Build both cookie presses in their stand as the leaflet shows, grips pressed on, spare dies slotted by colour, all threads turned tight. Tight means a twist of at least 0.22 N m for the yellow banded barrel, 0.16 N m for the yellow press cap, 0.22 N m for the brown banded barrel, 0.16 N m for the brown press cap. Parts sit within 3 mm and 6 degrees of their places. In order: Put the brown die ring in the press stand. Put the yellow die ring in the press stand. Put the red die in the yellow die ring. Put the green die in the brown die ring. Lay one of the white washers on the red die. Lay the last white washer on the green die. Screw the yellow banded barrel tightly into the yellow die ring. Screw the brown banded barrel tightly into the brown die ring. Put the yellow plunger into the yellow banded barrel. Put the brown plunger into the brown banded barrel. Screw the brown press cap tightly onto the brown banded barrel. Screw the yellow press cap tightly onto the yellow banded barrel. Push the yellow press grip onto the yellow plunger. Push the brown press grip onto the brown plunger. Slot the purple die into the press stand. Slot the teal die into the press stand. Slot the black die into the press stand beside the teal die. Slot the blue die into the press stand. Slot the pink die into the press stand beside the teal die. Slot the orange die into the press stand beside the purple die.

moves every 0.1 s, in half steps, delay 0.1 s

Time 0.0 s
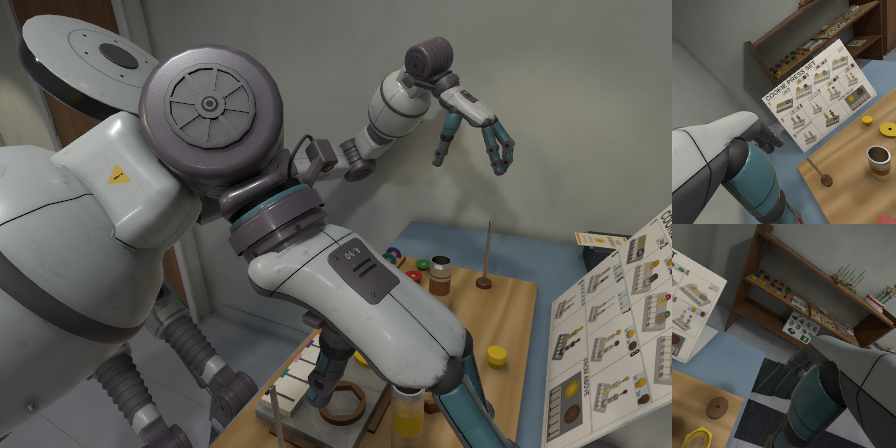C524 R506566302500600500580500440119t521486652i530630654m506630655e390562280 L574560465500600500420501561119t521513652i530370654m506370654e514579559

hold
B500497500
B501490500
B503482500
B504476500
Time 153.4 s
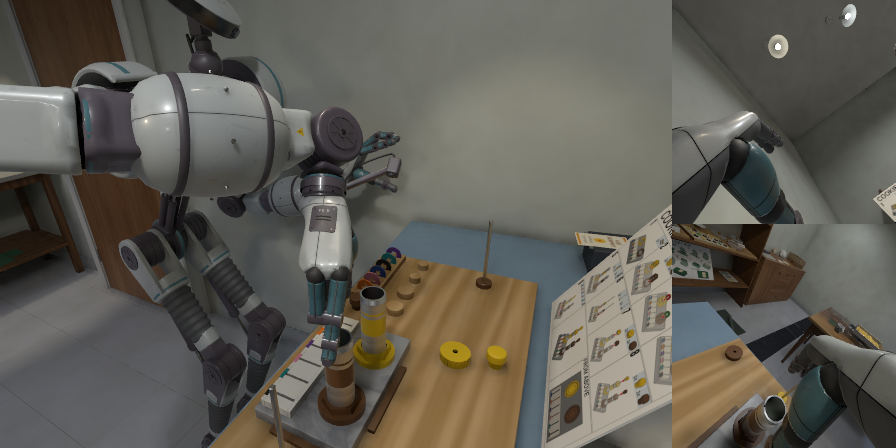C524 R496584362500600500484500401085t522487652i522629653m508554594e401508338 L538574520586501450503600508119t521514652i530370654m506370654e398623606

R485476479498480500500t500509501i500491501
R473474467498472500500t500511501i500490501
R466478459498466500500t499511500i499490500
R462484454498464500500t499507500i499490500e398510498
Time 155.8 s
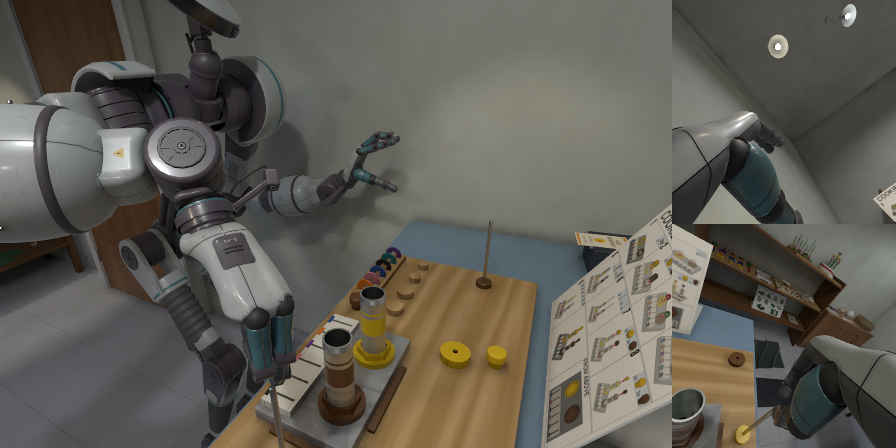C524 R476581337502600495551495414005t522539652i524575654m509554591e347521342 L538574520586501450503600508119t521514652i530370654m506370654e398623606

hold
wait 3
R498516500
R496534500
R496546498
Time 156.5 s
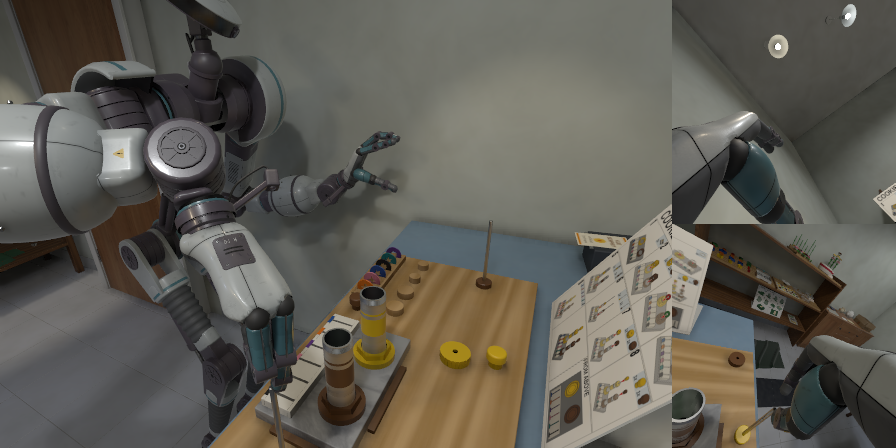C524 R476581337503600495551495414011t521535654i523580655m509554593e347521342 L538574520586501450503600508119t521514652i530370654m506370654e398623606

R498544498e500502498
R500540500e502500498
R500534502t500504500i500499500e502500498
R500524500t500507499i501496500
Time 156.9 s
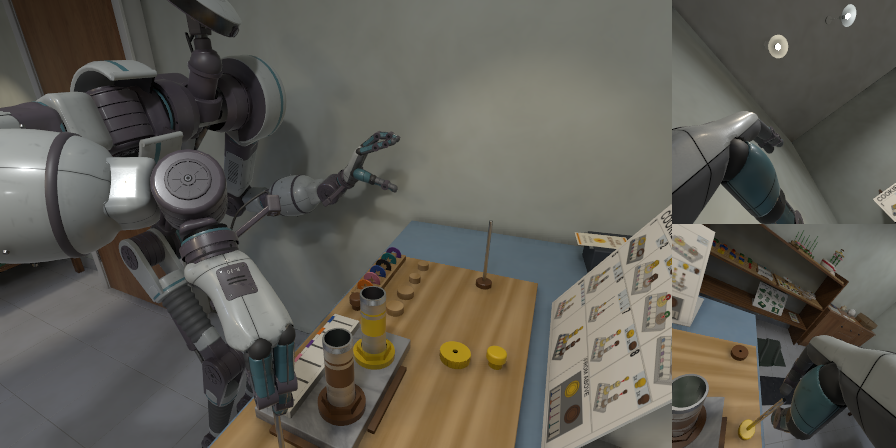C524 R476590337502600495551495414011t521535654i523580655m509554593e347522342 L538574520586501450503600508119t521514652i530370654m506370654e398622606

R500512500
Rt500505500i500496500
Rt500503500i500496500
Rt500503500i500496500
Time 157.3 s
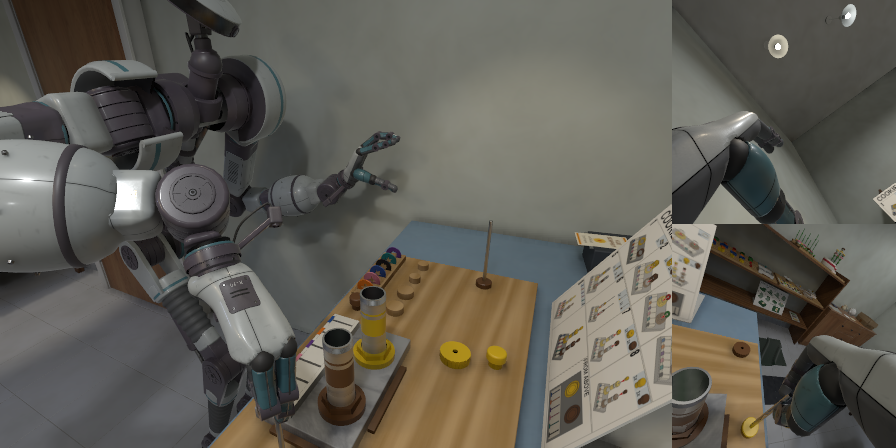C524 R476594337502600495551495414003t522542653i524576655m509554593e348522342 L538574520586501450503600508119t521514652i530370654m506370654e398623606

Rt500504500i501495500
Rt500504500i501495500
Rt500504500i501495500
Rt500502499i500498499
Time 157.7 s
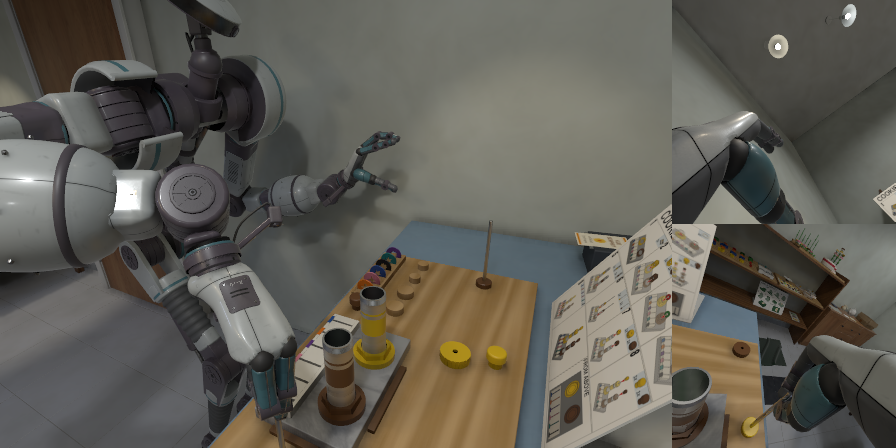C524 R476594337502600495551495414000t522545653i524571655m509554593e348522342 L538574520586501450503600508119t521514652i530370654m506370654e398623606

Rt500506498i500495498m500500497
R500498498t501510496i501491496m500499496
R500474498500494498500
R500446500500488498500t501510497i502490497m500500496
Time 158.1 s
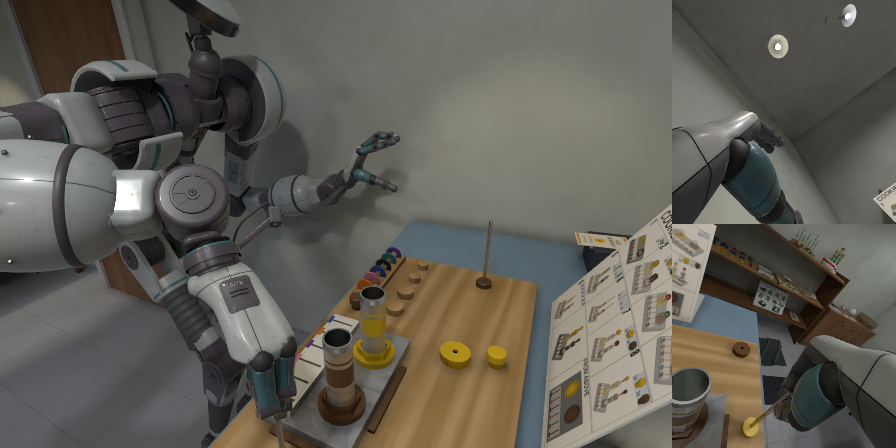C524 R476594337502600495551495414000t522547653i524570655m509554591e348522342 L538574520586501450503600508119t521514652i530370654m506370654e398623606

R500414502500476500500m500500496
R502392506500468500500m500500496
R508382512500464500500m500500496
R515386523502462500500
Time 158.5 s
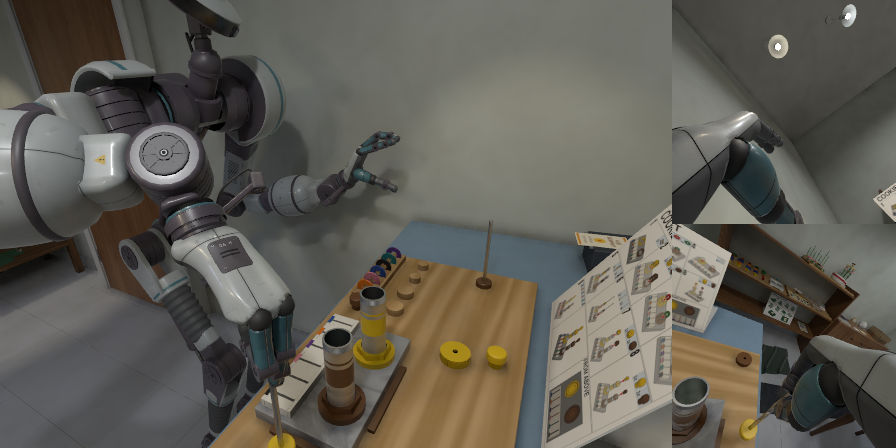C524 R476578337504600495564494423000t522547653i525570655m509554586e342522344 L538574520586501450503600508119t521514652i530370654m506370654e398623606

R528396539502462500500m500500496
R540408554502462500500e528466491 Le500502500
R551424572500462500500m500501497
R557440584500462500500
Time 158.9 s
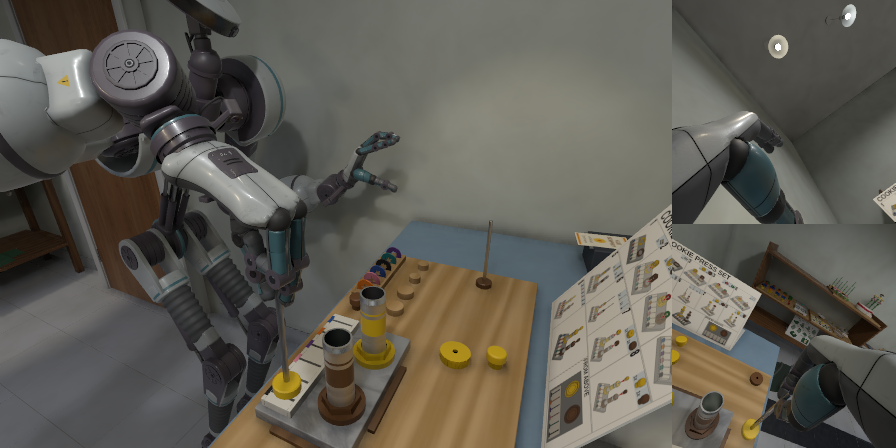C524 R481557344505600497581494442000t522547653i525570655m509554581e344519344 L538574520586501450504600508119t521514652i530370654m506370654e398623606

R557462584500464500500
R553482576502470500500m500501499
R549492570502472500500e552470490
R549496570502472500500e556468492
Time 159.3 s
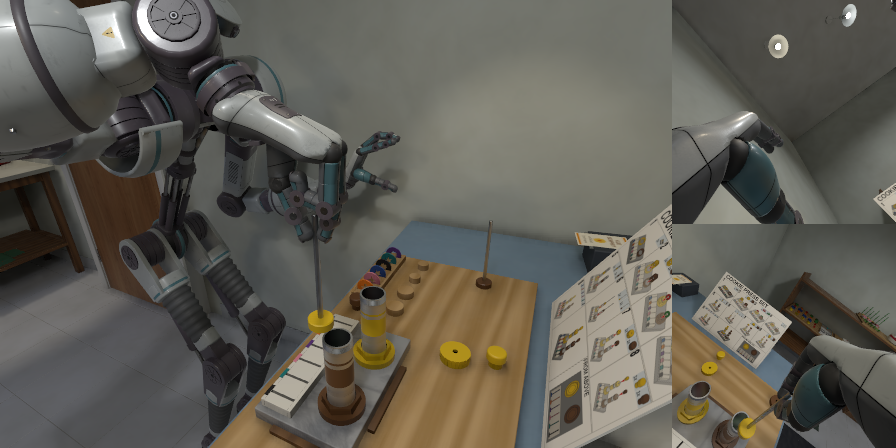C524 R492548361505600497593494464000t522547653i525570655m509555580e355511341 L538574520586501450503600508119t521514652i530370654m506370654e398623606

R555498580502470500500e564466493
R562500591502466500500e574470491
R562504591502466500500e576472493
R555510580502468500500e572476497
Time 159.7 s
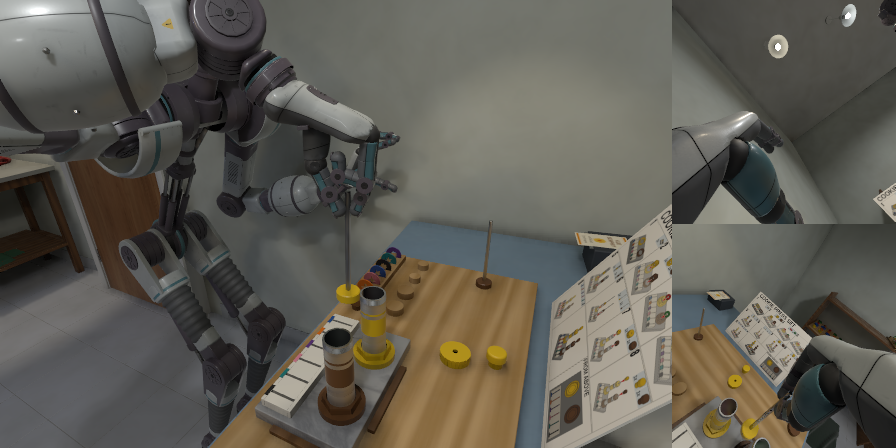C524 R503547377505600499599495485000t522547653i525570655m509556579e368504339 L538574520586501450503600508119t521514652i530370654m506370654e397623606

R534522551502478500500
R515528523500490498500
R502524504
hold
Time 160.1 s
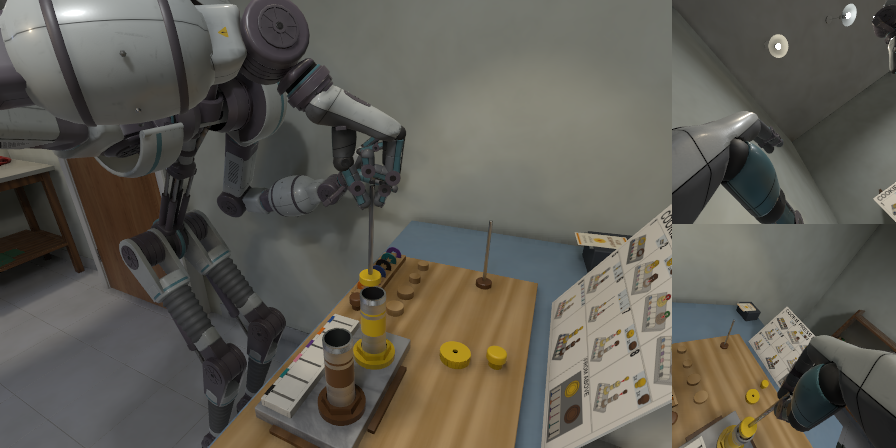C524 R511550389505600500600495501000t522547653i525570655m509556579e379501339 L538574520586501450503600508119t521514652i530370654m506370654e398623606

hold
hold
R502502500
R504504498t502509497
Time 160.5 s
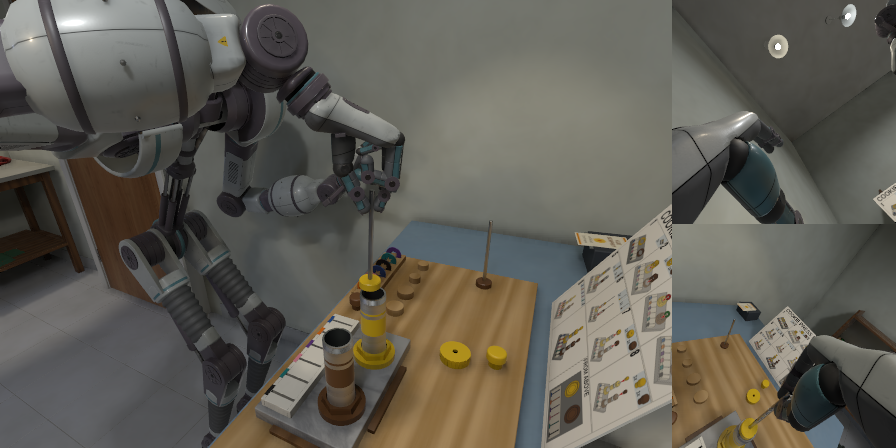C524 R511552389506600500600494501000t522547653i525570655m509556579e379502339 L538574520586501450503600508119t521514652i530370654m506370654e398623606

R504504498
R504504498
R504504500
R502504500
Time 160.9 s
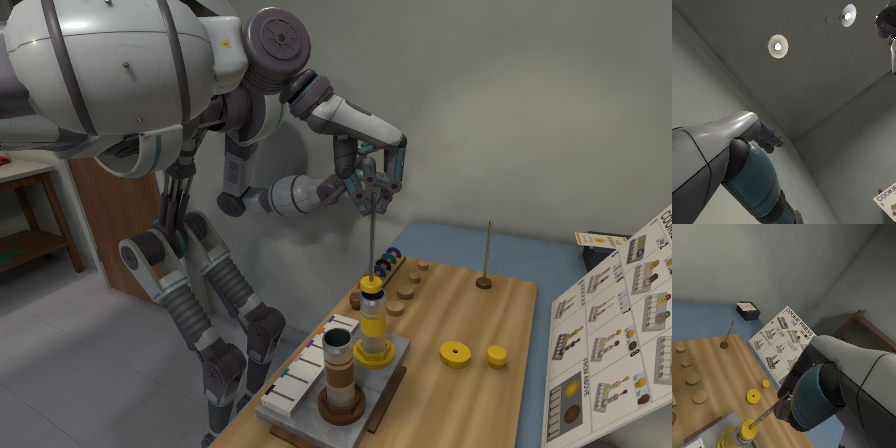C524 R512553389506600500600494501000t522547653i525570655m509556579e379502339 L538574520586501450503600508119t521514652i530370654m506370654e398623606

R502502500
hold
R500500500
hold
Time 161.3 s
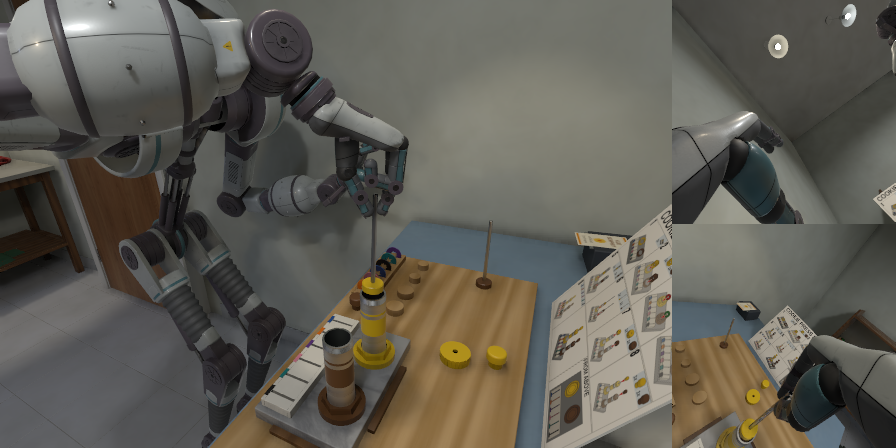C524 R512553389506600500600494501000t522547653i525570655m509556579e380503338 L538574520586501450503600508119t521514652i530370654m506370654e398623606

hold
hold
R500502500
R498502500
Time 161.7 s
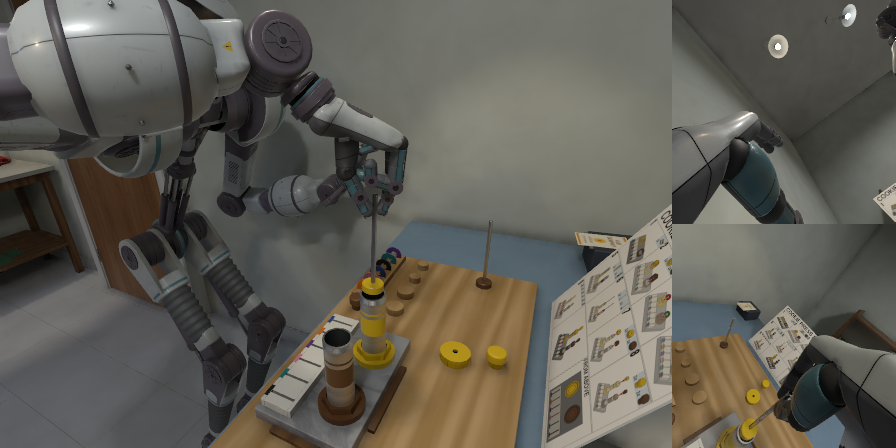C524 R512553389506600500600494501000t522547653i525570655m509556579e380503338 L538574520586501450503600508119t521514652i530370654m506370654e398623606

R498504500
hold
R498502500
R498504500
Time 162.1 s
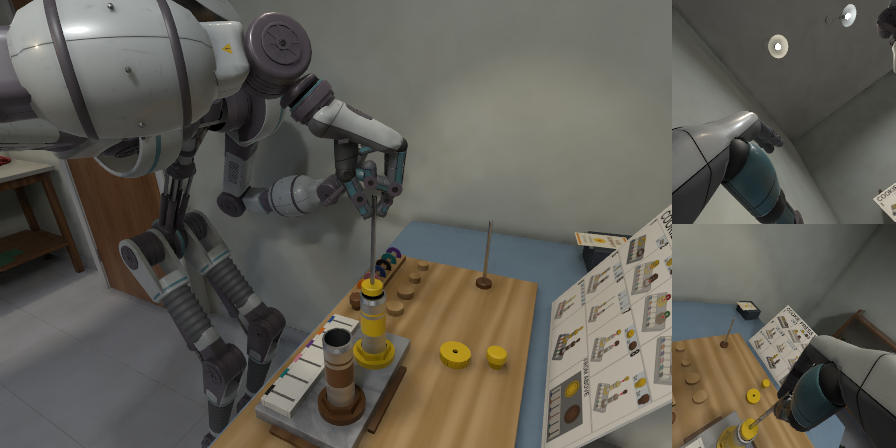C524 R512554389506600500600494501000t522547653i525570655m509556579e379503338 L538574520586501450503600508119t521514652i530370654m506370654e398623606

R500508500
R500512500
R500512500
hold
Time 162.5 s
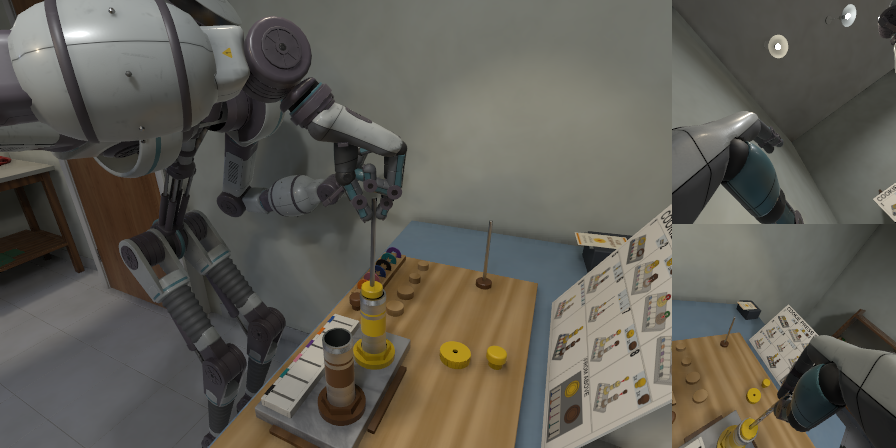C524 R512555389506600500600494501000t522547653i525570655m509556579e379504338 L538574520586501450503600508119t521514652i530370654m506370654e398623606

hold
hold
R500508498
R500518498
R498536500
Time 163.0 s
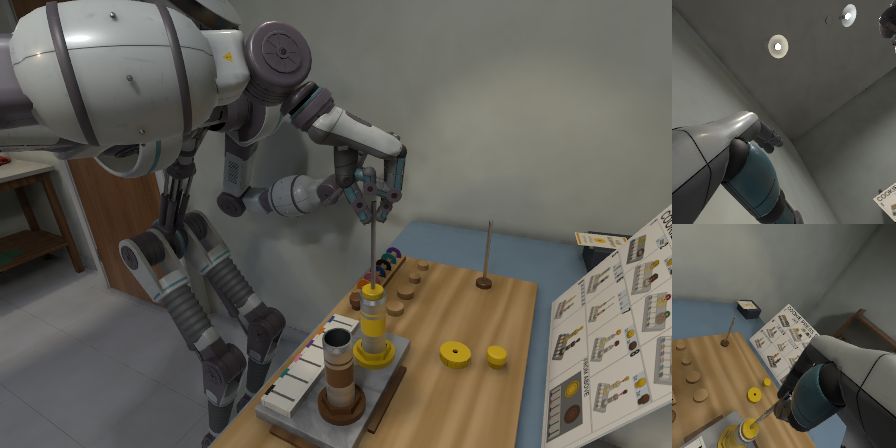C524 R512556389506600500600494501000t522547653i525570655m509556579e379504338 L538574520586501450503600508119t521514652i530370654m506370654e398623606

R498552500e500512498
R498568500e502514498
R498574500
R496578500
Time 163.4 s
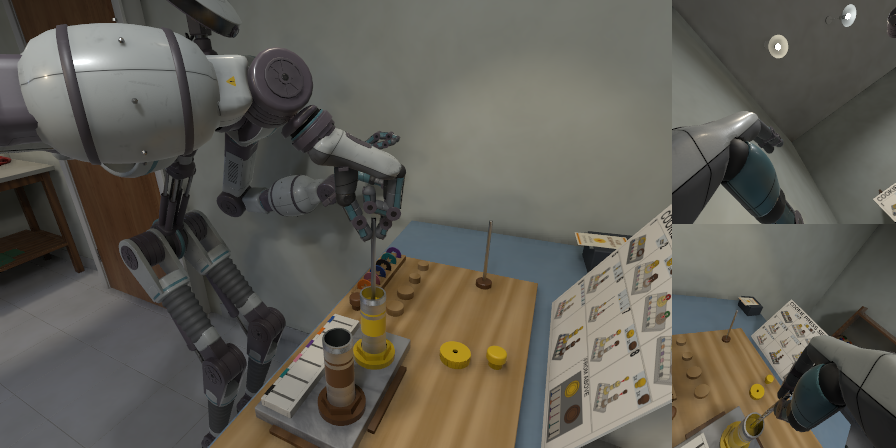C524 R512565388506600500600494501000t522547653i525570655m509556579e379506338 L538574520586501450503600508119t521514652i530370654m506370654e398623606

R496576498
R496572498
R496564500
R496550502e502512498
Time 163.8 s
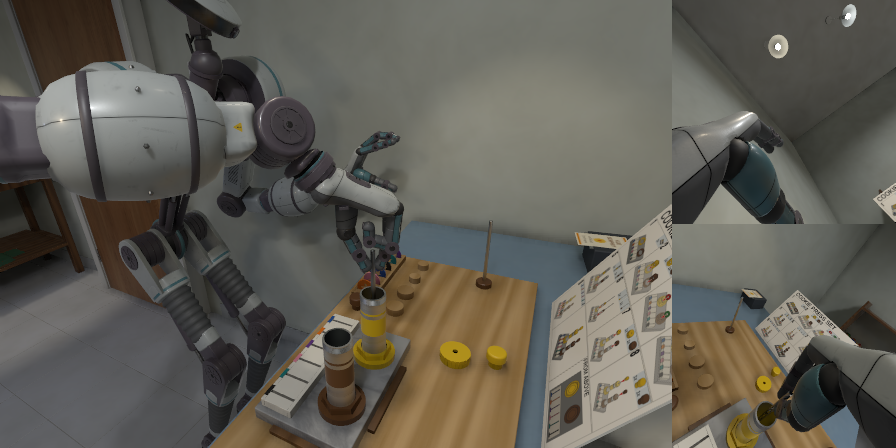C524 R511579388506600500600494501000t522547653i525570655m509556579e380512337 L538574520586501450503600508119t521514652i530370654m506370654e398623606

R498536500500498500500
R500520500
R500512500
hold
